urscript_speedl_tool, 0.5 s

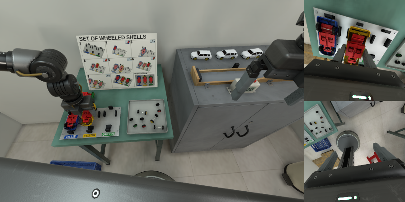R 254 235 180, 0 100 0, 99 0 -12, 110. L -306 546 310, 0 100 1, 100 0 7, 50. Camera 618, 0 81 58, 100 0 0

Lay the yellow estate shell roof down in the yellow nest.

speedl(in_tool([0.000, 0.000, 0.000, 0.00, 0.00, 0.00]), a=5) # right
rq_move(0) # right
speedl(in_tool([0.000, 0.001, 0.049, 0.00, -0.02, 0.00]), a=5) # left
rq_move(149) # left
